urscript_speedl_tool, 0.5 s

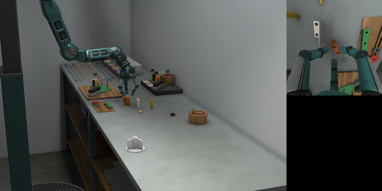R -91 651 2367, 0 100 0, -96 0 28, 37, tips 0 -27 153, 23 13 152, -23 13 153. Base. Camera 1526, 0 27 96, 100 0 0

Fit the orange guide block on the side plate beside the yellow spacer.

speedl(in_tool([0.001, 0.003, 0.021, 0.00, 0.00, 0.00]), a=5)
rq_move(191)
set_thumb([0.000, 0.000, 0.000])
set_index([0.000, 0.000, 0.000])
set_middle([0.000, 0.000, 0.000])
set_base([0.000, 0.000, 0.000])
